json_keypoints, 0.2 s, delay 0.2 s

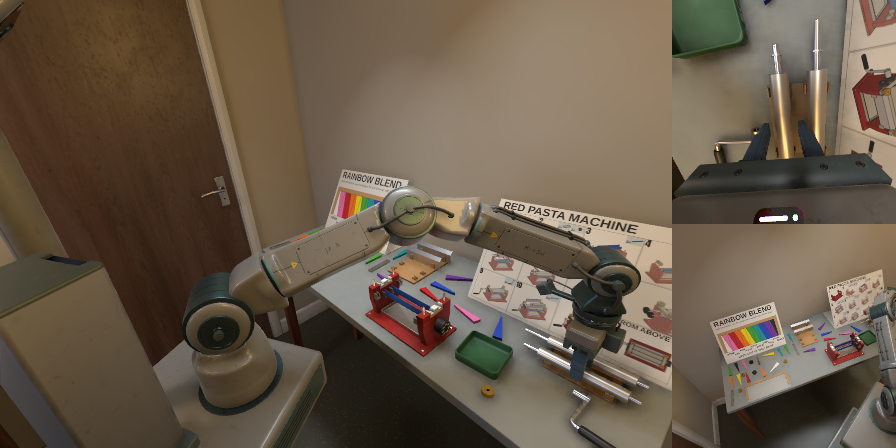R 341 -618 814, 0 1 -100, 87 -50 -1, 39. Base. Camera -248 -415 1371, 82 42 -38, 40 -91 -13
{"arm": {"points": [341.8, -619.3, 933.9, 315.8, -603.6, 814.1, 367.2, -633.2, 813.8]}, "base": [0.0, 0.0, 0.000]}

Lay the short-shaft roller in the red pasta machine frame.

{"arm": {"points": [341.8, -619.2, 926.8, 315.9, -603.7, 806.9, 367.2, -633.3, 806.6]}}
